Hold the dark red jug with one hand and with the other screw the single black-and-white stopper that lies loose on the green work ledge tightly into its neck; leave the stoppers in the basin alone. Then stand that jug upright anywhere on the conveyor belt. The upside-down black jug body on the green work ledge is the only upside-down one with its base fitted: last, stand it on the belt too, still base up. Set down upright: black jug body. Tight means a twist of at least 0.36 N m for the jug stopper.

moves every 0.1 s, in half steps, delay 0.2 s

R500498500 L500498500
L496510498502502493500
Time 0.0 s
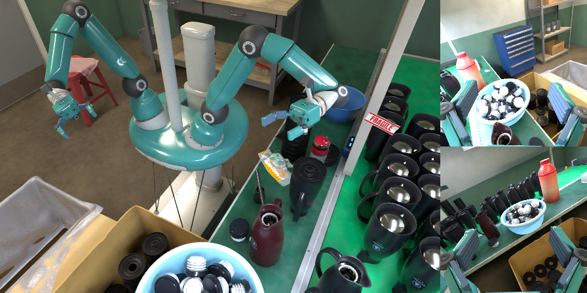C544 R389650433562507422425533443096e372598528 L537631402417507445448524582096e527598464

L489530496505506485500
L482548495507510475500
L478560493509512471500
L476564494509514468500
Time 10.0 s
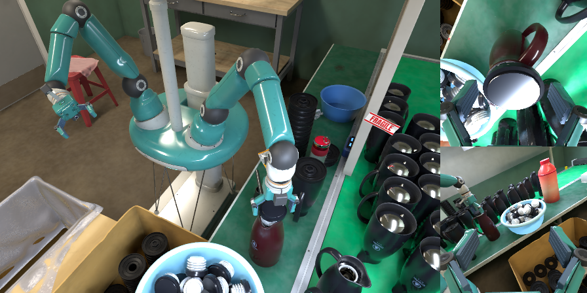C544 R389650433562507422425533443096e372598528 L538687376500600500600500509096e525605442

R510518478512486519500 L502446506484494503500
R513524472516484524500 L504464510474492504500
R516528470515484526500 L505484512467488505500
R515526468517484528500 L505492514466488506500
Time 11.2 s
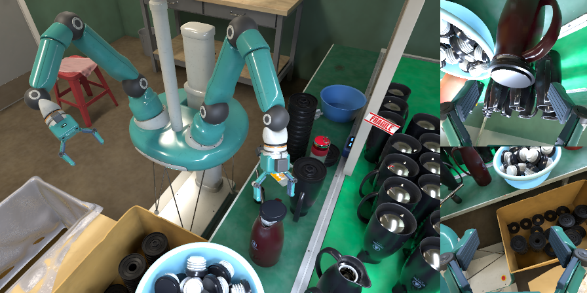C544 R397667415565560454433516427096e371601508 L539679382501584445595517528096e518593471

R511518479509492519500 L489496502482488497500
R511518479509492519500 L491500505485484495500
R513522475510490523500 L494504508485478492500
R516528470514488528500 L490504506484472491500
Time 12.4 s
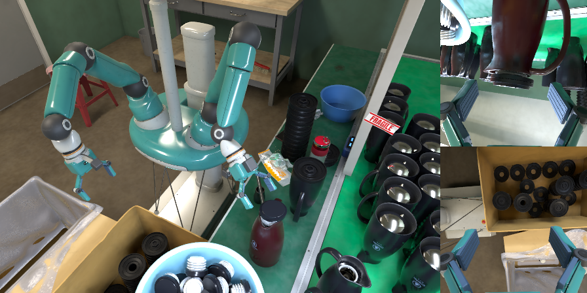C544 R407686396522597491451503413096e389615472 L530686384556558441568507573096e519596459

R517526477510492529500 L494532490490474474500
R514520482507494523500 L494534490489478475500
R508508491503496513500 L495530491489482478500
L495522494491484481500
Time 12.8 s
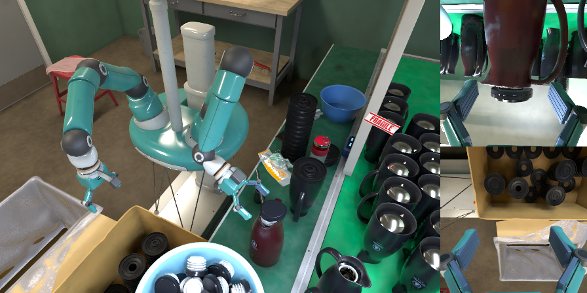C544 R410692391502600500456500410096e399623462 L528693382576543451554501584096e511605435

L497512497495490488500
hold
hold
hold
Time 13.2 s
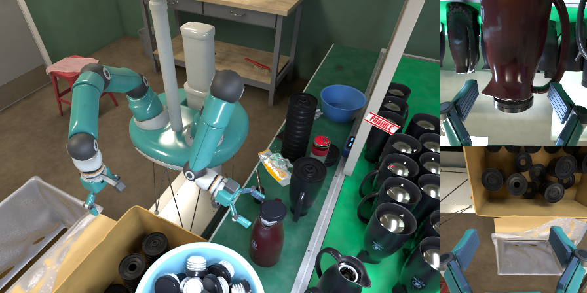C544 R411692390500600500457500410096e400624461 L528697381583534455548500588096e506612425

R500498500
hold
L512502495
L531510486
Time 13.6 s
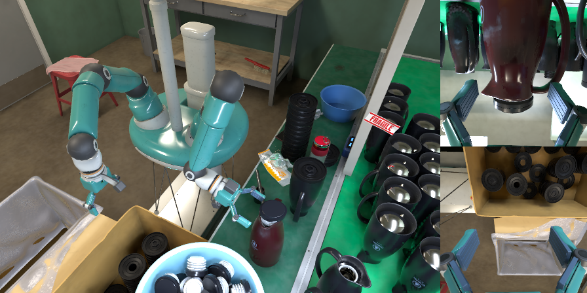C544 R411692390500600500457500410096e400624461 L528697381583534455548500588096e506612425

L541514480
L541514480
L534510484
L526510487
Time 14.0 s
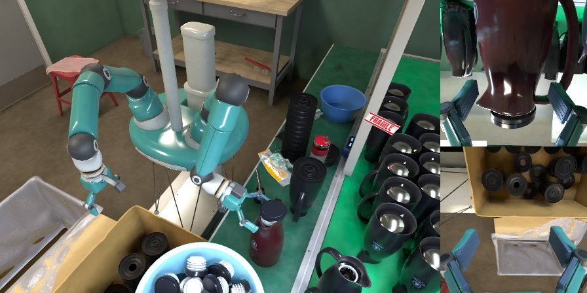C544 R411692390500600500457500410096e400624461 L535699377583534455548500588096e510614423

L519506491
hold
hold
L500496503500500500460
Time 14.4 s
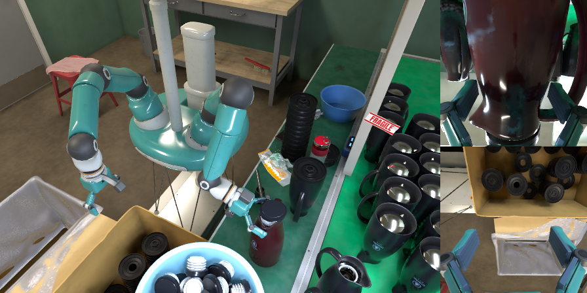C544 R411692390500600500457500410096e400624461 L539701375583534455548500588096e512616422

L501498501500500500460
L501498501500500500460
L500498500500500500460
L500498503500500500460
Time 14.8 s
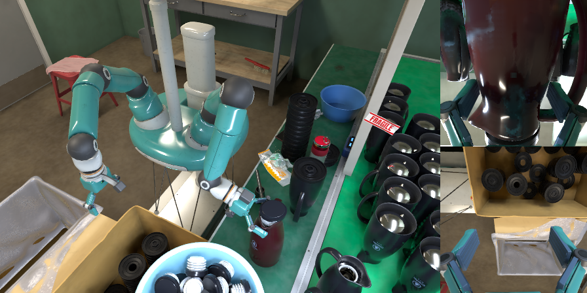C544 R411692390500600500457500410096e400624461 L539701375583534455548500588089e512616423

L500498503500500500490
L500498503500500500490
L500480500500500500490
L500452500
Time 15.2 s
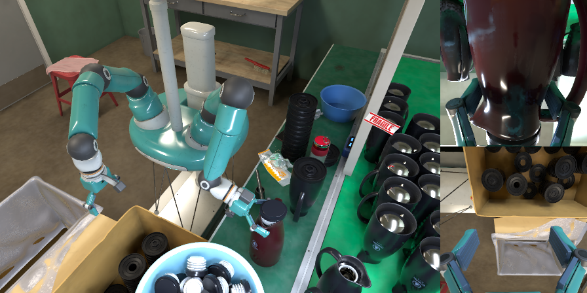C544 R411692390500600500457500410096e400624461 L539701375583534455548500588083e512616423

L500446500
L498466504
hold
hold
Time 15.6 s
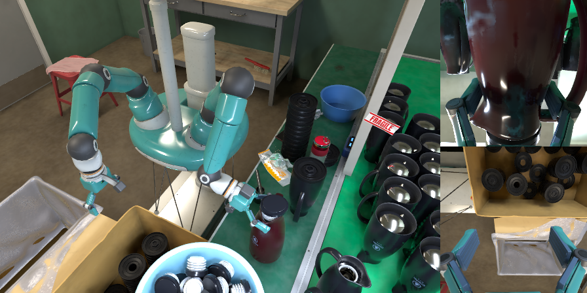C544 R411692390500600500457500410096e400624461 L539694375582535455548500588083e513610428

R500498503500492500500 L497494500
R500496503500456500500 L477492507500504500500
R500496500500418500500 L454494514500508500500
R500498500500398500500 L428494521500514500500
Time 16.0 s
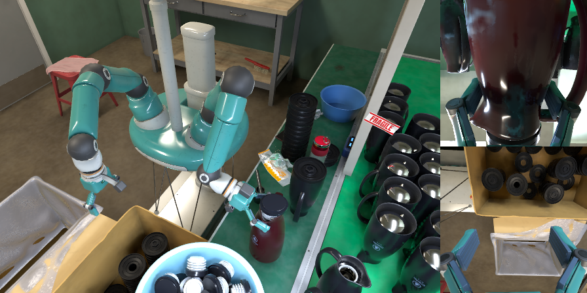C544 R411692390500600500469500405096e400624461 L537694376582534454549500587083e512610428

R500498503500394500500 L410496529500516500500
R500498503500394500500 L400494532500520500500
R500496503500396500500 L396494531500522500500
R500498500501396501500 L394496528500524500500
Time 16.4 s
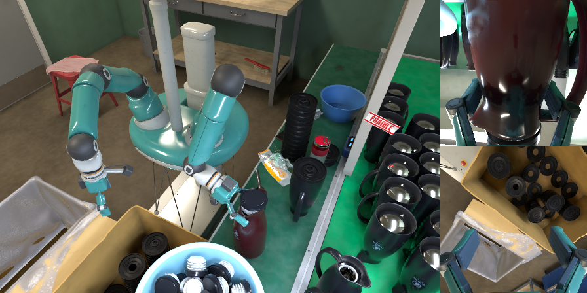C544 R411692390500600500534500406096e400624461 L522694380577535447557500582083e506609428

R500496500501394501500 L392496523501526499500
R501498501500394500500 L390498517501530499500
R500498503500394500500 L389498513500532500500
R500498503500394500500 L390504509499534501500
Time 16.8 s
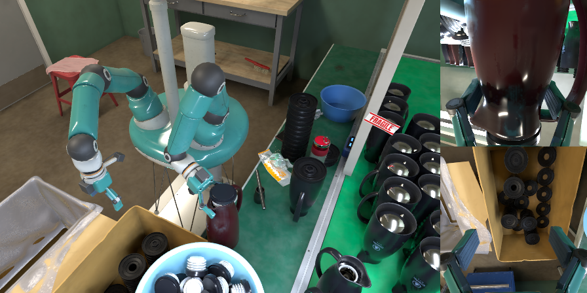C544 R411692390500600500594500466096e401624461 L496693386564535431573499568083e489608429

R501496501500394500500 L395510505500536500500
R501496501500394500500 L401516500500538500500
R501496501500394500500 L407520497500538500500
R501498501500394500500 L414526496500538500500
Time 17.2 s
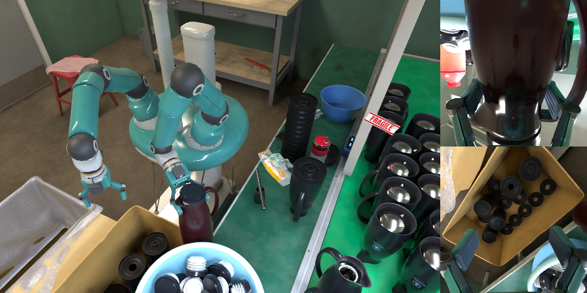C544 R411692390500600500594500533096e400624461 L476695387547535419587500550083e479608430

R500498500500396500500 L419530497500540500500
R500498500500396500500 L425534497500540500500
R500496503500394500500 L428536497500538500500
R500496503500394500500 L429538499500538500500
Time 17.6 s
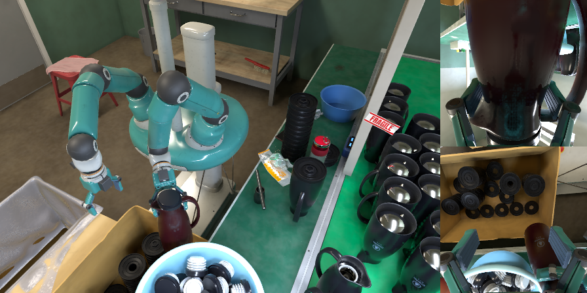C544 R411692390500600500544500590096e400624461 L458702386522534409597500524083e469613428

R501496501499394501500 L431538500501538499500
R501498501499394501500 L433538503501538499500
R501496501501394501500 L433536506500540500500
R500496503501394501500 L433532506500540500500
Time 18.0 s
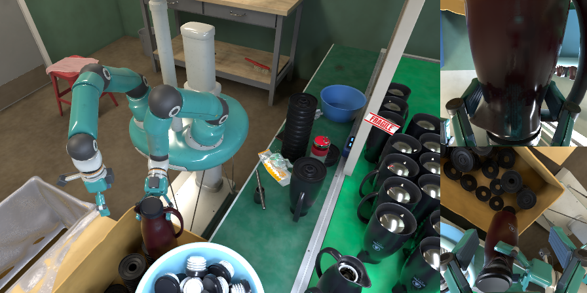C544 R411692390500600500468500595096e400624461 L443711385497534406600500497083e462621423

R501498501500394500500 L433526506500538500500
R501498501500394500500 L433518509501538499500
R501496501500402500500 L431510510500538500500
R501496501500438500500 L433502512500538500500
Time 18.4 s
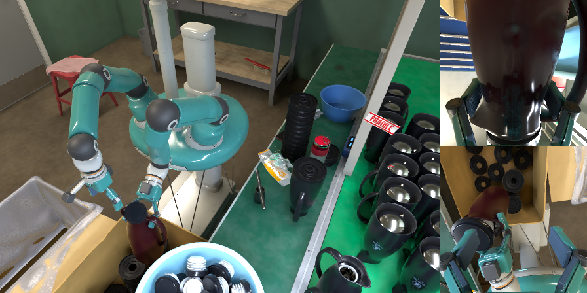C544 R411692390500600500407500536096e401624461 L427718386468535412594500466083e460630418

L436496512500538500500
L443490511500534500500
R500496503500500500500 L457488509497526500500
L477490504497514500500
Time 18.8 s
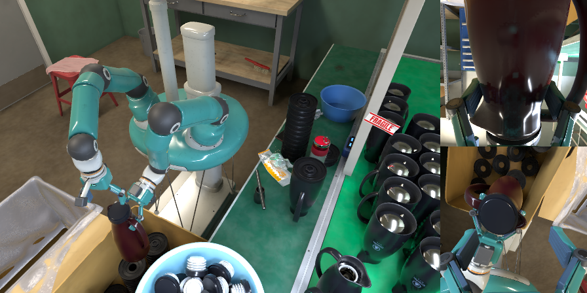C544 R411692390500600500400500509096e401624461 L414719388448535422583501445083e461631416

hold
L500494500500502500500
hold
L501494501
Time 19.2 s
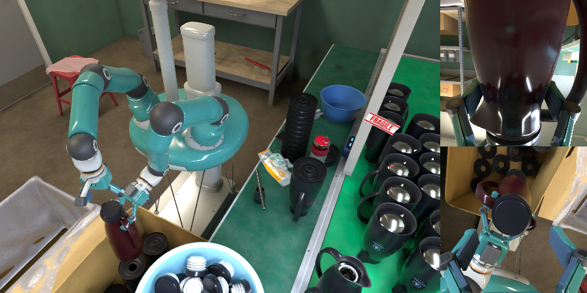C544 R411692390500600500400500509096e400624461 L410718389441534427578500437083e463630416

hold
hold
R501496501
R503494503
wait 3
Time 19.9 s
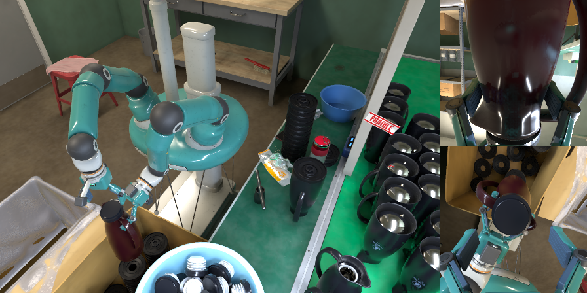C544 R411692390500600500400500509096e401624461 L410718389441534427578500437083e463630416

R503526503500498500500
R507552505500494500500
R507556505
R503540503
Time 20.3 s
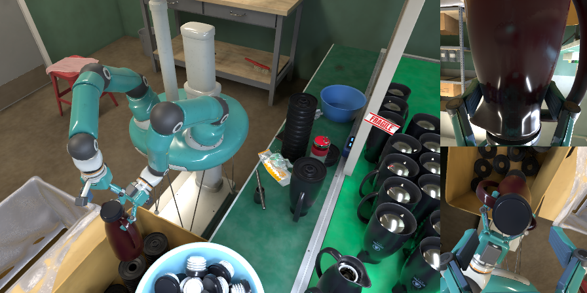C544 R411694390500600500400500508096e400624461 L410718389441534427578500437083e463630416

R501520501
R501504501
hold
R501496501499500501460
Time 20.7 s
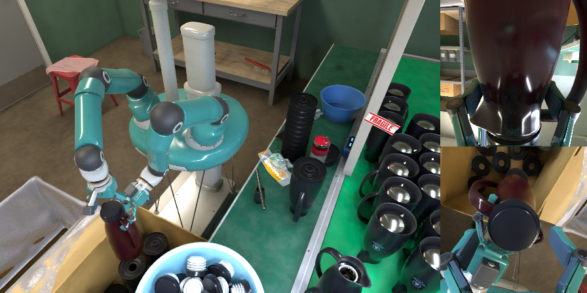C544 R412704391500600500400500506096e400626459 L410718389441534427578500437083e463630416

R500496503500500500460
R500496503500500500460
hold
R501498501500500500460
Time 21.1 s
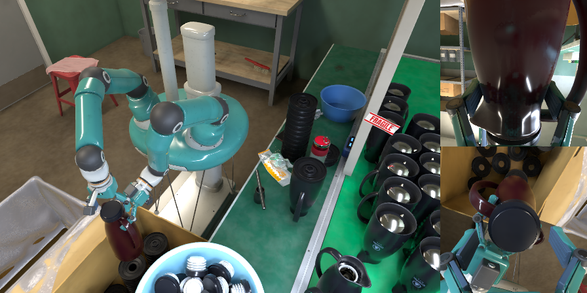C544 R412703391500600500400500506092e400626460 L410718389441534427578500437083e463630416

R501498501500500500460
R501498501500500500490
R501496501500500500490
R501498501500500500490
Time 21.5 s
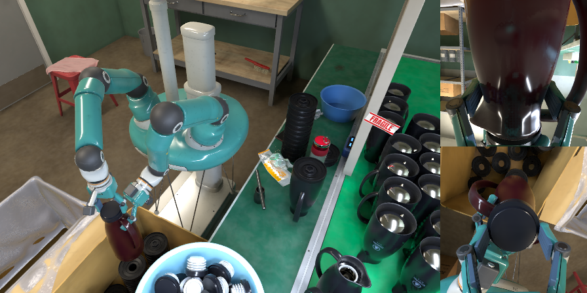C544 R412703391500600500400500506068e400626460 L410718389441534427578500437083e463630416

hold
R501498501
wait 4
R501498501500544500500 L501494501500496500500
R501498501500588500500 L501494501500492500500
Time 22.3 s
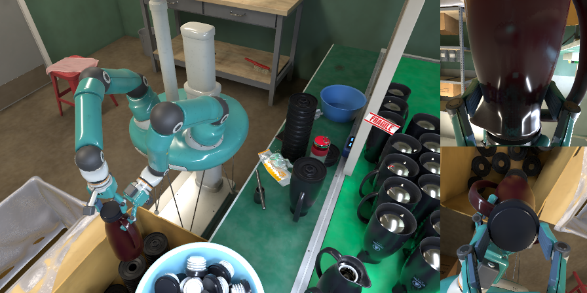C544 R412703391500600500400500506068e400626460 L410718389441534427578500437083e463630416

R501498501499608501500 L501494501500488500500
R501498501497610500500 L501494501499488501500
R501498501499610499500 L501494501497490500500
R501500501499610499500 L501494501500490500500
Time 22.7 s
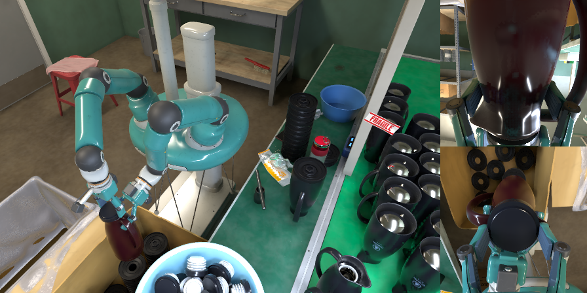C544 R412703391499600500422499563068e400626460 L410718389445535424581500442083e460630418

R500500503500610500500 L501496501500490500500
R500498503500608500500 L501494501500488500500
R500498503500608500500 L501494501500488500500
R500498503500610500500 L503494500500490500500
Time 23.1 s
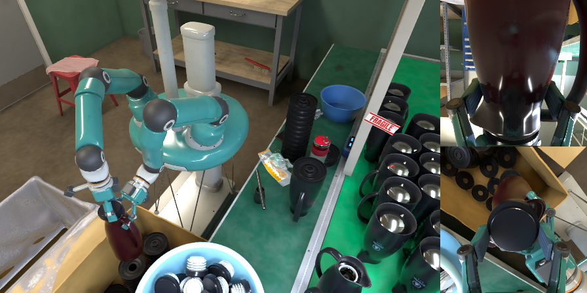C544 R412704391500600500481500598068e400626460 L410718389450534420585500447083e457630419

R501500501500610500500 L503496500500490500500
R501500501500610500500 L503494500500488500500
R500498503500610500500 L501494501499488501500
R501498504500610500500 L501494501499490501500
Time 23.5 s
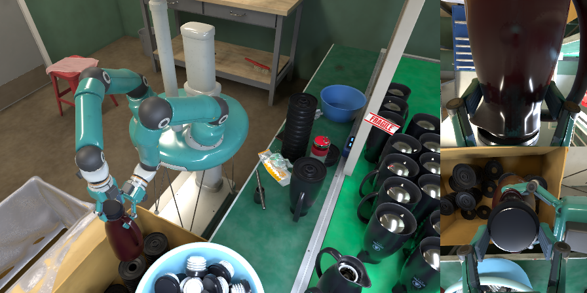C544 R412704391500600500557500582068e400626459 L410718389457535417589500454083e454630422

R501498504500610500500 L503494500500490500500
R501498501499608499500 L501494499500490500500
R500498503499608499500 L501494499500490500500
R501498504500610500500 L500496500500488500500
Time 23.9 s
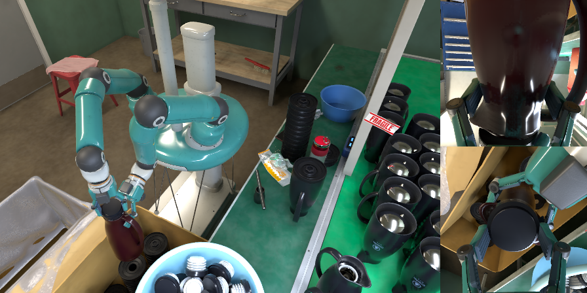C544 R412704391499600500600501505068e400626459 L410718389464535413592500462083e450630425

R501498504501610499500 L501496501500488500500
R501498504501610499500 L501496501500490500500
R503498503500610500500 L501494499499490499500
R503498503500610500500 L501496499497490500500
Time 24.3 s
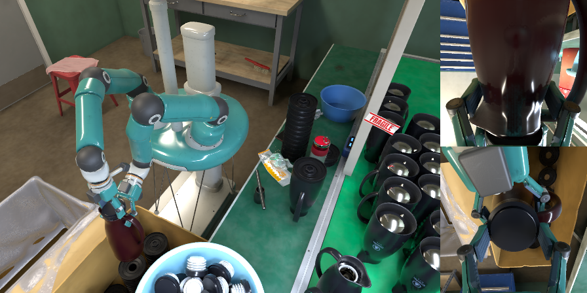C544 R412704391500600500573500432068e400626459 L411718389471535411595500469083e447630427

R501498504500610500500 L501496501499490501500
R501498504500608497500 L501496501500490500500
R500498503500608497500 L503494500500490500500
R501498501500610500500 L501494499500490500500
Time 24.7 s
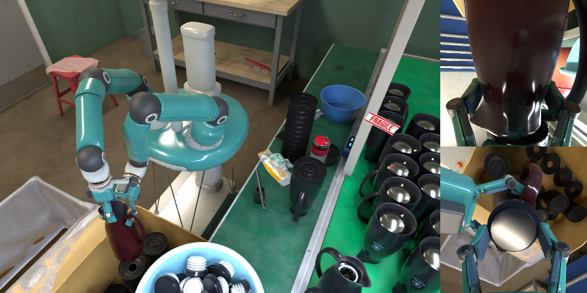C544 R412705391499600500511500401068e400626459 L411718388477534409597500475082e445630429

R501498501500610500500 L501496499500488500500
R501498504500606500500 L501496501500490500500
R501498504500586500500 L501496501500492500500
R500496503500562500500 L503494500500492500500
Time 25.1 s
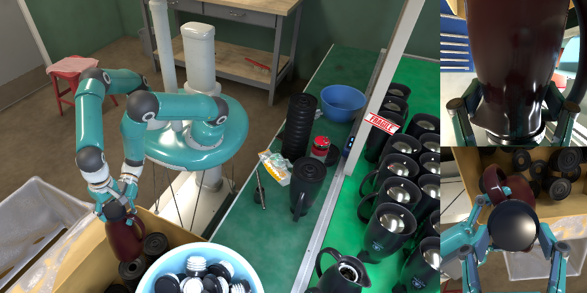C544 R412705390500600500430499429068e400627459 L411718388485535407599500484082e442630431

R501498501500534500500
hold
R501498501500508500500 L503496500
hold
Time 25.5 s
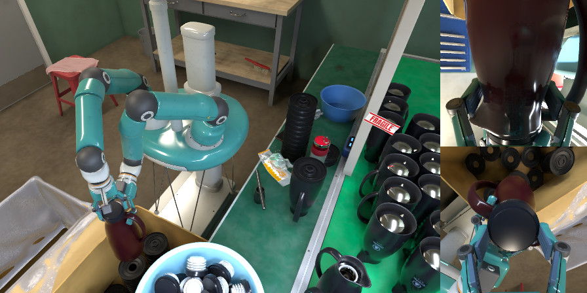C544 R412705391499600500410500456068e400627459 L411718388485535407599500485082e442630431

R500496503500508500522
hold
hold
hold
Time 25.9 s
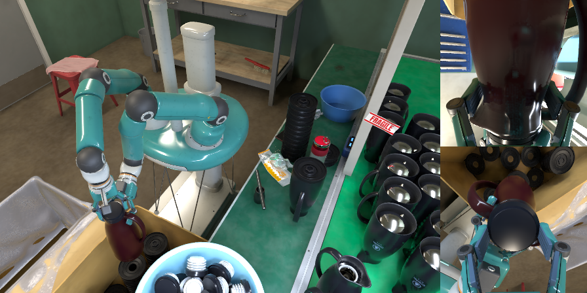C544 R412705391499600500409500458070e400627459 L411718388486535407599500485082e442630431

hold
hold
R501492501
R501470501
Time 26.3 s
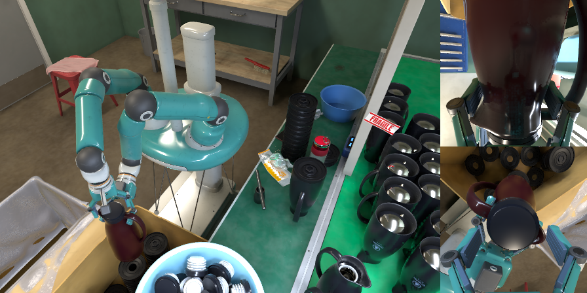C544 R412705391500600500408500460090e400627459 L411718388488535407599500488082e441630432

R501446501
R501434501
R500438503
R501458501
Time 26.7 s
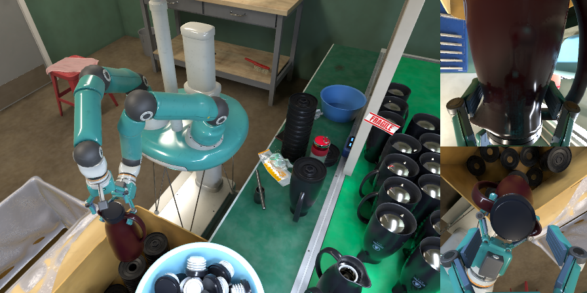C544 R412698391499600500408499460090e400625460 L411718388488535407599500488082e441630432

hold
hold
hold
L527492500499492499500
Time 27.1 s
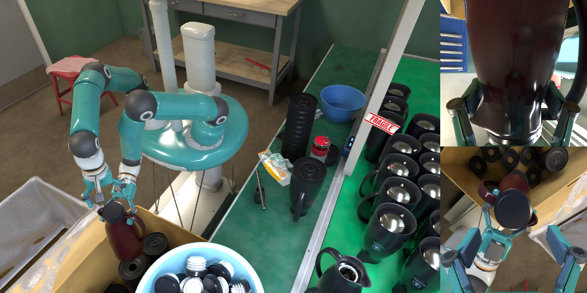C544 R412691391500600500408500460090e401623462 L411718388488535407599500488082e441630432

L557490498499482499500
L584486498499474499500
L598478499500468500500
L605468501500464500500
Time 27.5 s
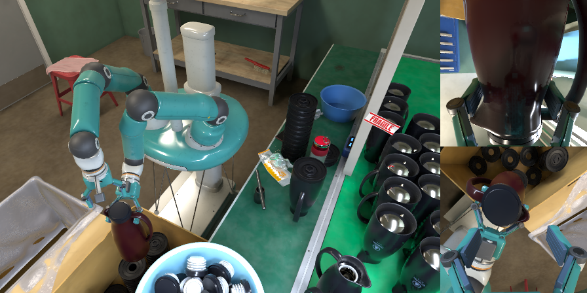C544 R412691391500600500408500460090e401623462 L421717387499535406600499499082e444629430

L606460499499464499500
L603452499499466499500
L599446500497468500500
L598442502497468500500
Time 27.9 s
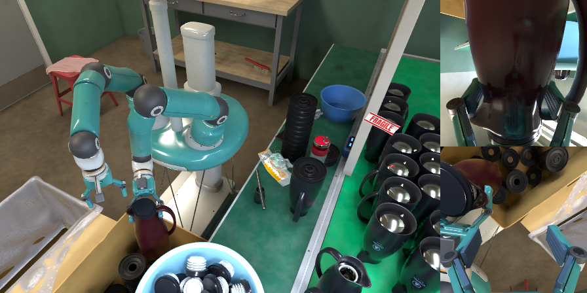C544 R412691391500600500408500460090e401623462 L441712387520535408598499520082e450624429

L599442503499470499500
L600446502500470500500
L602450500499472501500
L603456499499472501500
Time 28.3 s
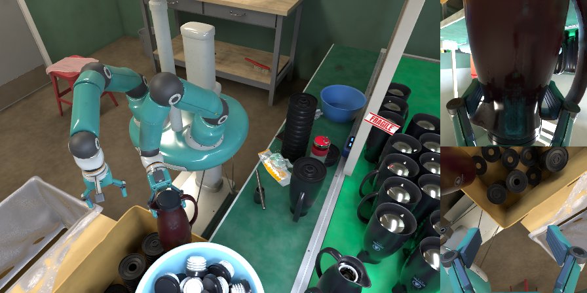C544 R412691391500600500408500460090e401623462 L464699387542534416590499544082e467613430

L606464496500472500500
L608472495501472499500
L608480492500474500500
L607486491500476500500
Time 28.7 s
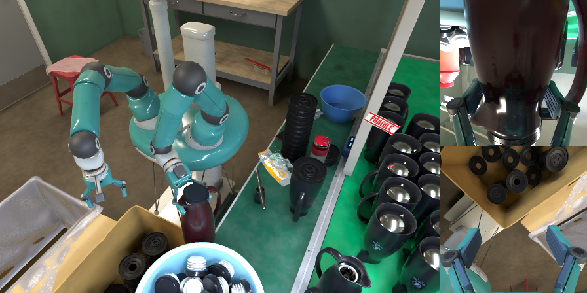C544 R412691391500600500408500460090e401623462 L484693386556535425581499559082e480608430

L608490489500478500500
L608494489500480500500
L607496488500482500500
L606496487500486500500
